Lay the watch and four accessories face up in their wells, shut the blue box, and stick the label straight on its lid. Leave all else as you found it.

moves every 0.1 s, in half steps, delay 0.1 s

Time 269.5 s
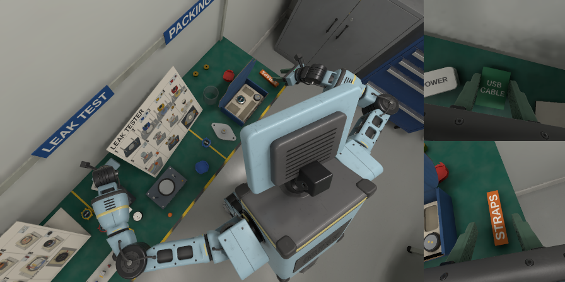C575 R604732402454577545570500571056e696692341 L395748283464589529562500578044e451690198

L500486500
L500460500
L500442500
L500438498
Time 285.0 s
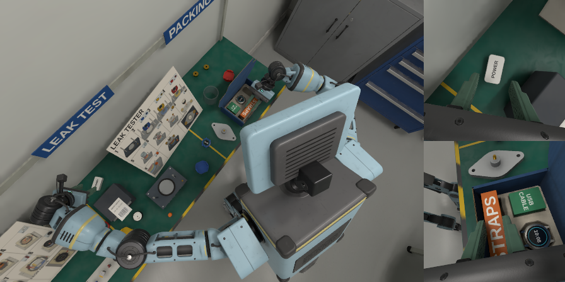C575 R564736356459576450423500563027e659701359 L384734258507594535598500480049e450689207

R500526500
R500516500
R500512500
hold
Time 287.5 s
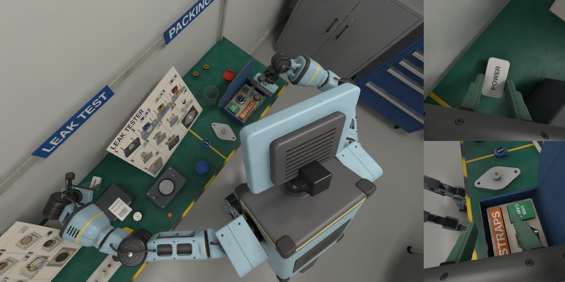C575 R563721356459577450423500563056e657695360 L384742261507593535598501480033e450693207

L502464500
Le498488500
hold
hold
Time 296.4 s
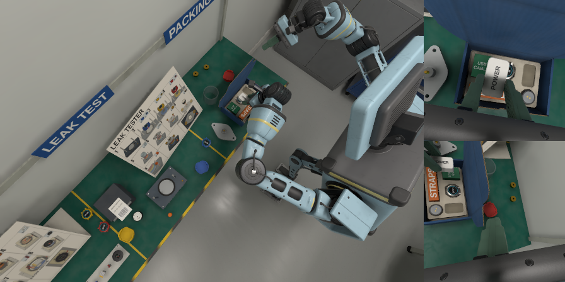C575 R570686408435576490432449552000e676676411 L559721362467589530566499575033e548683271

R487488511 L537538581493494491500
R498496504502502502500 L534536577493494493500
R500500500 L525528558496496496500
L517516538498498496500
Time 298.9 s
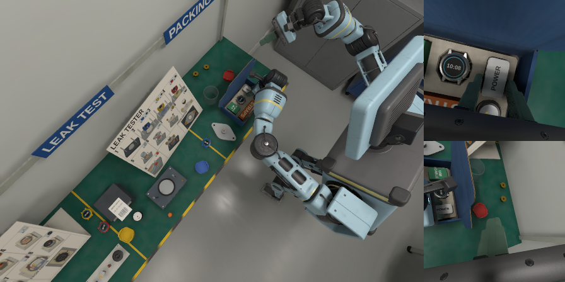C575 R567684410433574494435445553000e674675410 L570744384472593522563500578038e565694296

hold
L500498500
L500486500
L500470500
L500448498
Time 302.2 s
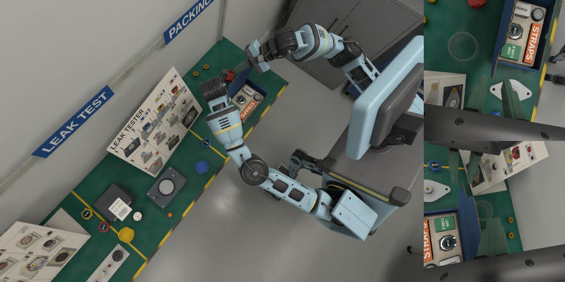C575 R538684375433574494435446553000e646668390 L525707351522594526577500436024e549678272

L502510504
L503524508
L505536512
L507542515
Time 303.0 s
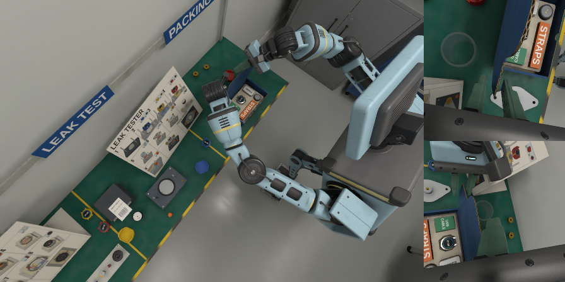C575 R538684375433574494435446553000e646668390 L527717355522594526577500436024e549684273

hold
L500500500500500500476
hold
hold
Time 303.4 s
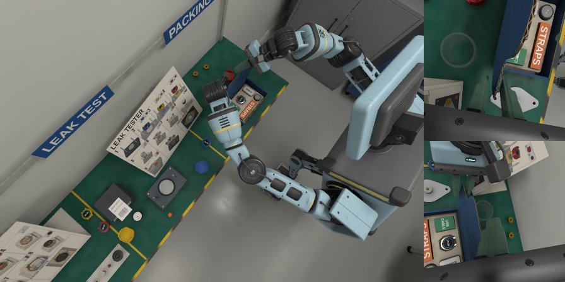C575 R538684375433574494435446553000e646668390 L527717355522594526577500437013e549684273

hold
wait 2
R500506500
R498514502
R498524504
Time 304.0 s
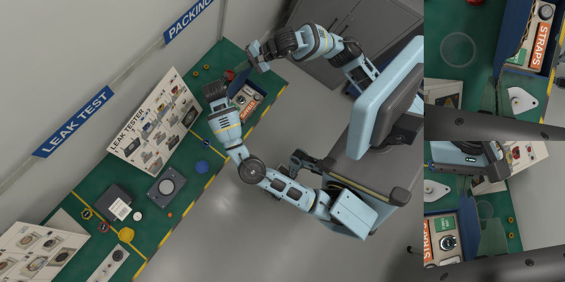C575 R538684375433574494435446553000e646669390 L527717355522594526577500436001e549684273

R500534500
R511534491
R524526482
R532520475
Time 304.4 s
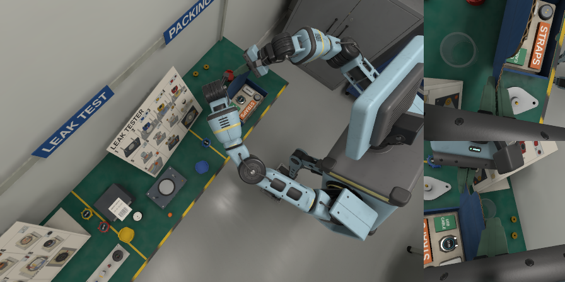C575 R539691375433574494435446553000e647672392 L527717355522594526577500436001e549684273

R534526473
R528536478500498498500
R519542484
R511548491
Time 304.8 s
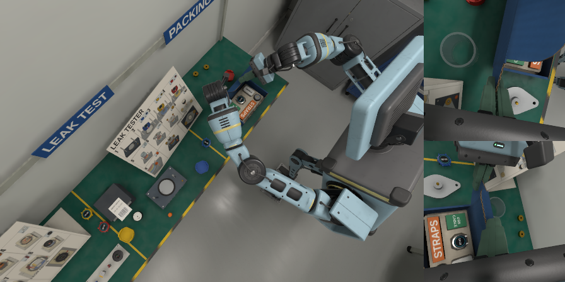C575 R545695370433574494435445552000e652674397 L527717355521594527577500436001e549684273

R502546498
R496538502
R496526504
R500508504
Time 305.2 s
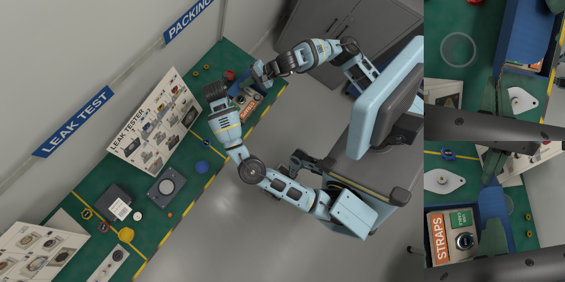C575 R546703369433574494435445552000e653678399 L527717355522594526577500436001e549684273

R510490503498500498500
R524472506497500494524
R535452511495502490500
R540450523493502483500
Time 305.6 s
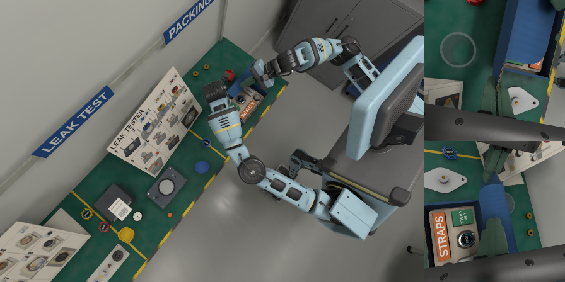C575 R549702370434575493434447553000e655677400 L527717355522594526577500436001e549684273

R541462542490502477500
R541478558488502473500
R540488568486502471500
R540494574487502469500
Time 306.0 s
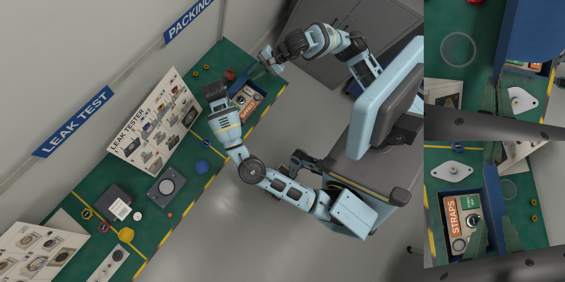C575 R558693378447584488427462557024e658672401 L527717355522594526577500437001e549684273

R538498577487504469500
R537504581486504471500
R537510587488502473500
R531524581490502477500
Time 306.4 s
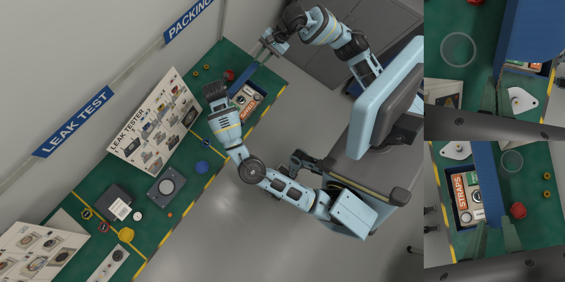C575 R566692395467592479422486562024e656670399 L527717355522594526577500437001e549684273

R519542560493502483500
R507552535497500490500
R499546516
R496530504
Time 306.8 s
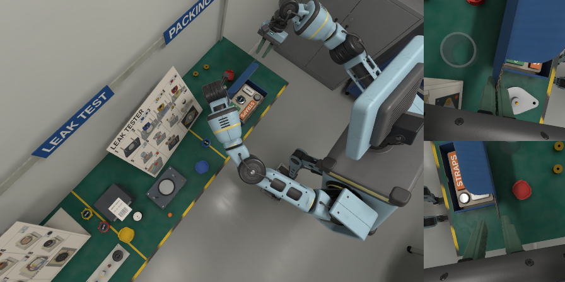C575 R571700408478594473422500562024e651671396 L527717355522594526577500437001e549684273

R498512502
hold
R500500500
hold
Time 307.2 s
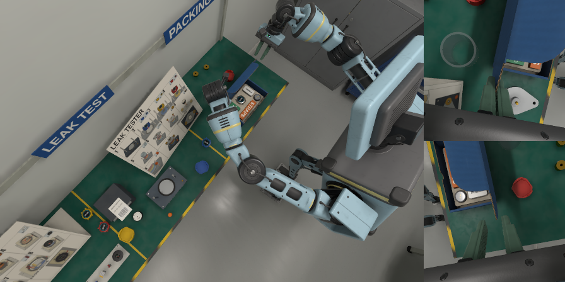C575 R571704409479594473422500562024e651673396 L527717355522594526577500437001e549684273

R498506498
R494516496
R489532491
R485546485
R485546485
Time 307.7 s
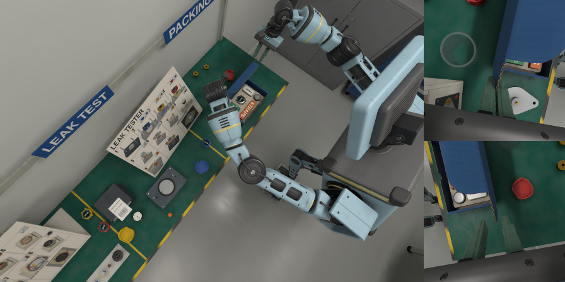C575 R569708407479594473422500562024e651675396 L527717355522594526577500437001e549684273

R487536489500502500500
R493522493
hold
R500502500
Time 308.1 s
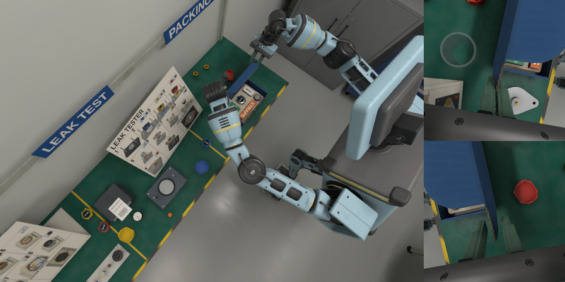C575 R567716405479594474422500563024e650679396 L527717355522594526577500437001e549684273

hold
R500498500500500500476
R500498500
hold
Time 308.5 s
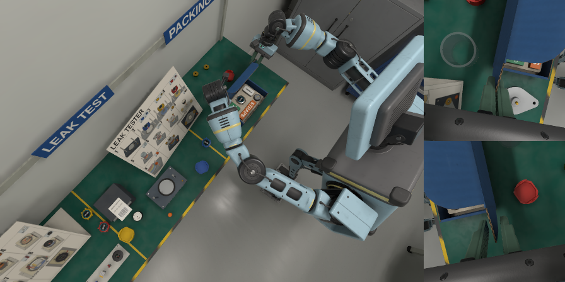C575 R567716405479594474422500563013e650680396 L527717355522594526577500437001e549684273

hold
hold
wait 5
R500500498500504500500 L502500498500494500500
R502500496500514500500 L504500498500484500500
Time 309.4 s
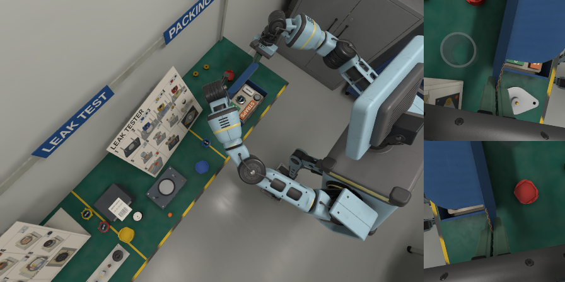C575 R567716405479594474422500563001e650679396 L527717355522594526577500436001e549684273

R504500494500526500500 L506500497500474500500
R507500493500534502500 L508498497500466500500
R507500491500536502500e536498525 L508498495500462500500
R505500490500538500500e529492518 L510500495500462500500
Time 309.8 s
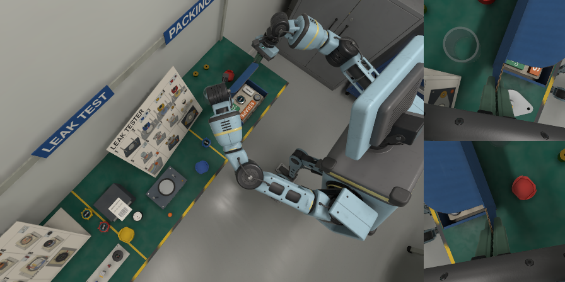C575 R568716404474594478435500576001e655680401 L528717354516594530588500452001e547685268

R503500490500540500500 L510502497500462498500
R505502490500538500500 L512502499500462498500
R505500490500538502500 L512500499500462500500e494490479
R503500488502538502500 L512500499502462500500e496494482
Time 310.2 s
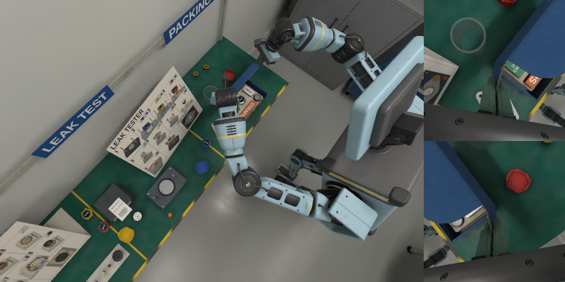C575 R569716402469594486459500591001e661679404 L530717353507594534598500479001e545687262

R503500486502538502500 L514500499502460502500
R503500486502538504500 L514500499502460502500
R503502486502538504500 L514504501502462502500
R501500486502538504500 L514502501504462502500
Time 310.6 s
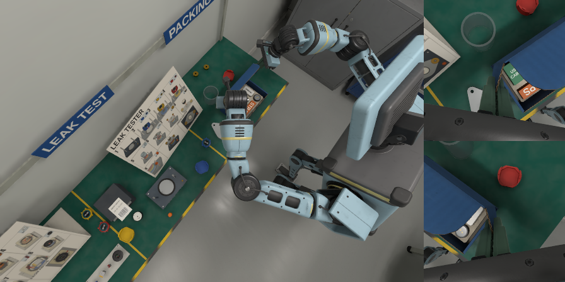C575 R570716400465593497488498599001e665677406 L533717352495593536600502509001e544686258

R499500486501538506500 L514502501504464502500
R501500484501536506500 L514502501506464502500
R501500484503534508500 L516502501508464505500
R503502482503536510500 L516504501509464507500
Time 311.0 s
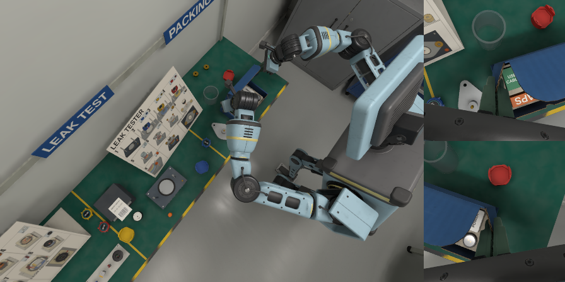C575 R571716397462592510518497598001e666676407 L535718352483592536593503537001e543686257

R503504482503536512500 L518504502509464507500
R502504482505534514500 L516506501511466507500
R502504482505532516500 L518508502513468509500
R504506480506530521500 L520510500517470511500
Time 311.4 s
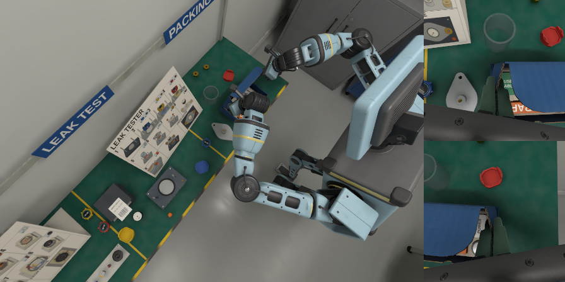C575 R572718394458588524545496589001e666675407 L539718352468587536578503562001e543687257

R506510480508526525500 L520512500521474514500
R506512480510522525500e500504502 L520514498521478516500
R508514481512516527500 L520516496522482520500e498514496
R512518481518508530500 L519520494522492526500
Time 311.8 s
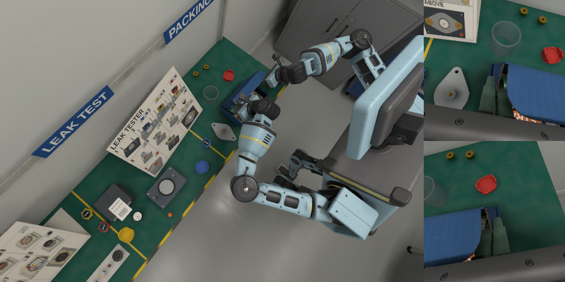C575 R573720391451578540564500577001e666676407 L542721351451577540563499578001e543691256

R514522481520502530500 L519524492522498530500
R514524481522498530500 L517528491522500530500
R511524483520496528500 L515526493520502528500
R507520487516496521500 L510522495514502523500e502516498
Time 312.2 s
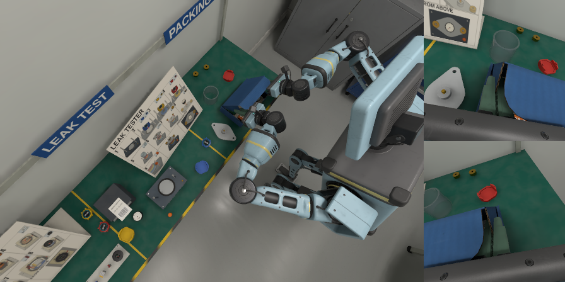C575 R576724388438557554567503574001e667682408 L546725348435557551559495581001e543696253

R503514488511496513500 L508516499509502517500e500502500
R501506492503496506500
hold
hold
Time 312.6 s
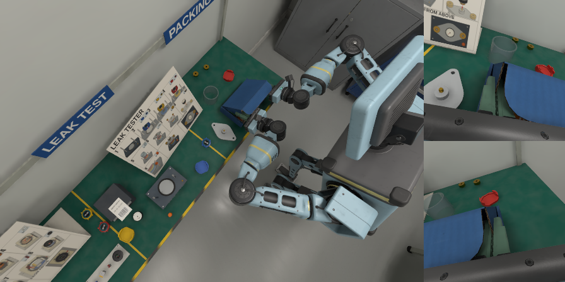C575 R578727387432543559567504574001e667686408 L548728347429543556560495580001e543699252

L502502504496502500510
L502502504496502500509
hold
hold
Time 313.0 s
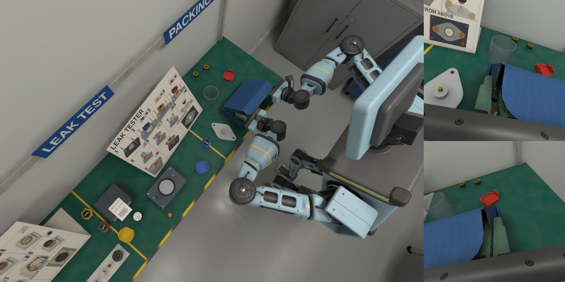C575 R578727386432544559566504575001e667686408 L548728348430544556560495580011e543699252

L500500500
L507496493
L517490483498500496500
L531480468497500488500
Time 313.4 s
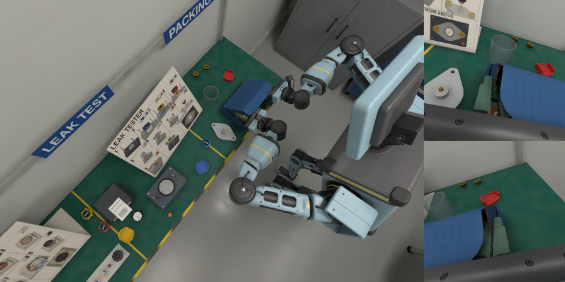C575 R578727386431544558566504575001e667686408 L549728347430545555560496580011e543699252

L536472455496500482500
L520468450494498475500
L498466452493498469500e490468447
L485464463491498465500e494464451
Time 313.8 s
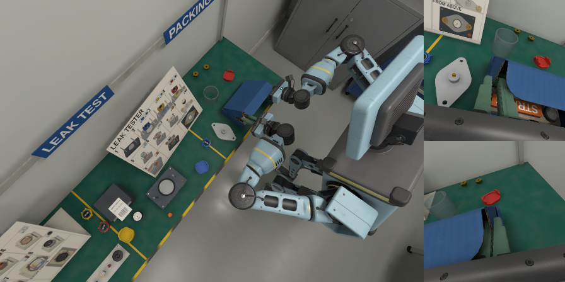C575 R578727386431544557565504576001e667686408 L555722338436555554559490580010e542696247

L482462480491498463500e497468466
L483460509493498465500
L483458531493498463500
L486460547491498463500
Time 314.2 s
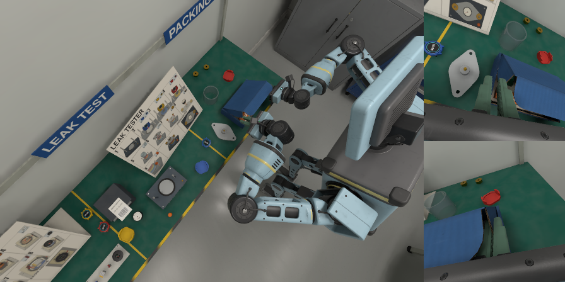C575 R578727386431544557565504576001e667686409 L551714334452573549554481582010e541689240

L490466553491498463500
L495486562493498465500
L498504572493498465500
L501516578491498465500
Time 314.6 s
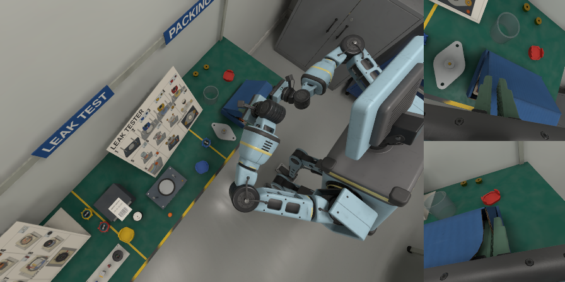C575 R578727386431544557565504576001e667686409 L549707346474587543546472584010e542685251

L503524581493498465500
L507534581495498469500
L509544579494498473500
L514550569496498480500
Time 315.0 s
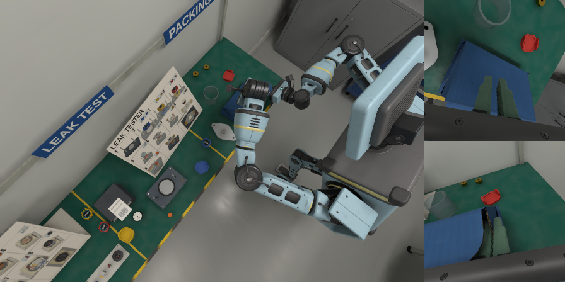C575 R578727386431544557565504576001e667686409 L550713363498593537537466587010e547687269

L516550551497498486500
L514538525499498492500
R498502500500500500510 L509522507
R498502500500500500509 L504510500
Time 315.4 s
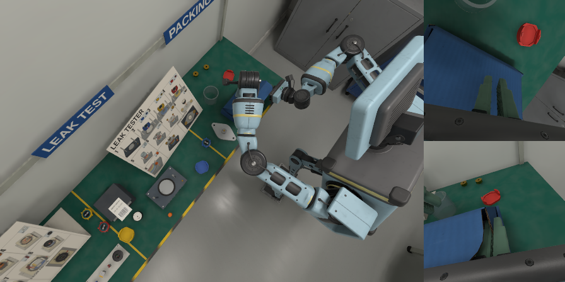C575 R578727386431544557565504576001e667686409 L554722374509594534532465588010e553691281

hold
hold
R502498498
R513492491498500498500e502486500
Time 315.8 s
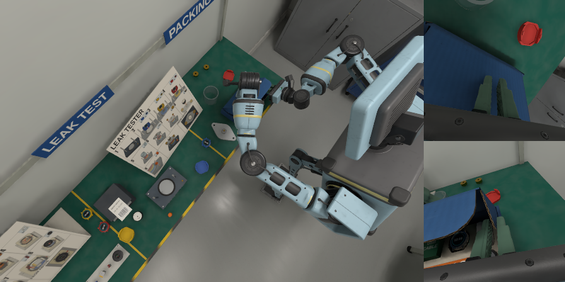C575 R578727386431544557565504576010e667687408 L554723374509593534532465588010e553691280

R525486484496500496500
R546482476495500492500
R560482475491498487500
R567486490486498479500
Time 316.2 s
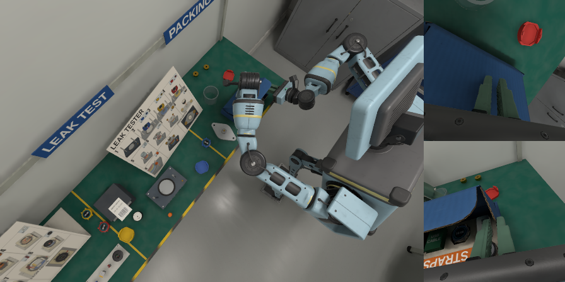C575 R583725382432548556565504576010e669684409 L554724374509593534532465588010e553691280

R564494505482498474500e556472521
R551498510484498477500
R535500509489498483500 L502502498
R516500505495500492500 L504506496
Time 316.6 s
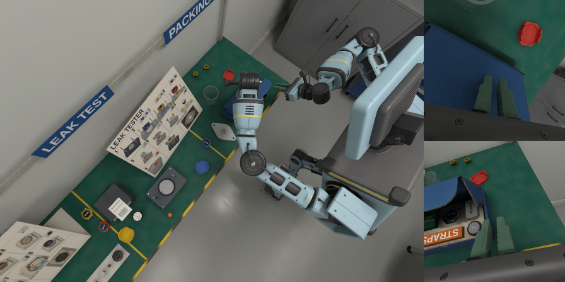C575 R597723382440564548564502577010e679679413 L554724374509593534532465588010e553692280

R504500500498500496500 L508512495
R503498488497500494500 L511520491
R508498475493500489540 L513526489
R508498456487498483540 L511524491
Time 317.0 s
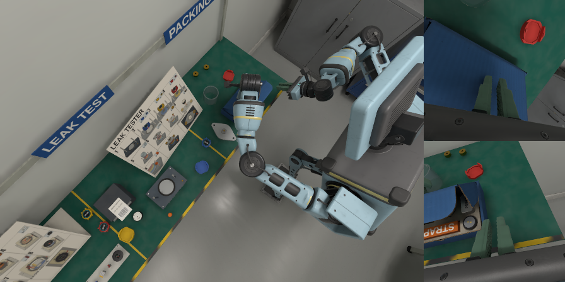C575 R599723381444569546564501577010e681678413 L556726373509593534532465588010e552693279

R501498438486498479540 L507520493
R482502432489498485536e432482468 L502512496
R462508433495498494500e425490464
R451514438498500498500e423502461
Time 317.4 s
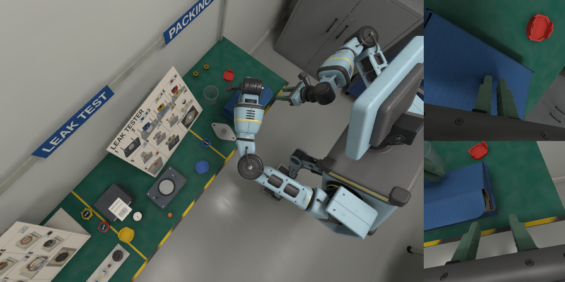C575 R599722369453579538563500578053e671675409 L558729372509593535532464588010e551695277

R451520444e427508458
R461516459
R474512474
R487506487
